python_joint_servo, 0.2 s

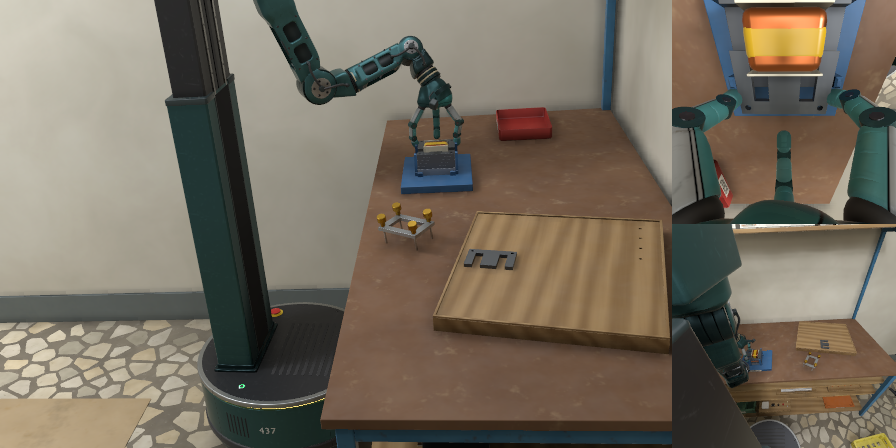R joints -28 12 95 -32 -83 -128, 468 137 82, 0 0 -100, -89 46 0, 80, tips 0 -61 152, 53 31 152, -20 11 148. Torso joints 721. Base. Camera 622 -1857 774, -20 88 -42, 98 18 -10
arm.servo_j([-0.484, 0.213, 1.659, -0.563, -1.447, -2.231])
arm.gripper.move(0.080)
arm.move_thumb(0.000, -0.061, 0.152)
arm.move_index(0.053, 0.031, 0.152)
arm.move_middle(-0.020, 0.011, 0.148)
torso.move(0.721)
base.move(0.000, 0.000, 0.000)

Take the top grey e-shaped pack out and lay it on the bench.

arm.servo_j([-0.484, 0.212, 1.660, -0.564, -1.446, -2.232])
arm.gripper.move(0.046)
arm.move_thumb(0.000, -0.038, 0.150)
arm.move_index(0.023, 0.013, 0.147)
arm.move_middle(-0.023, 0.013, 0.148)
